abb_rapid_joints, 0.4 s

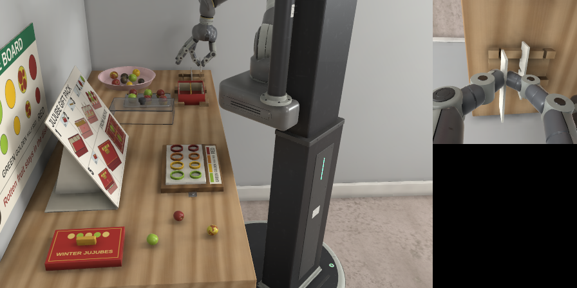R joints 62 58 53 85 -63 67 -65, 635 -279 93, 9 9 -99, 69 71 12, 0, tips 0 -11 175, 30 103 173, 0 8 177, -30 103 173. Torso joints 759. Base. Camera -710 1179 738, 57 -67 -47, -75 -66 2
MoveAbsJ [61.8,58.4,53.1,85.0,-62.9,67.1,-65.0], vmax, fine, tool0;
g_MoveTo 0.0;
Set_thumb [0.0,-11.5,174.8];
Set_index [30.3,102.6,172.9];
Set_middle [0.0,8.1,177.2];
Set_ring [-30.3,102.6,172.9];
Set_torso [759.0];
Set_base [0.0,0.0,0.0];

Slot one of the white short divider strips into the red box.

MoveAbsJ [61.6,58.2,53.1,84.7,-62.6,67.6,-65.3], vmax, fine, tool0;
Set_thumb [0.0,8.4,164.5];
Set_index [30.3,97.8,174.9];
Set_middle [0.0,-23.3,158.8];
Set_ring [-30.3,97.8,174.9];
Set_base [-0.1,0.0,0.0];
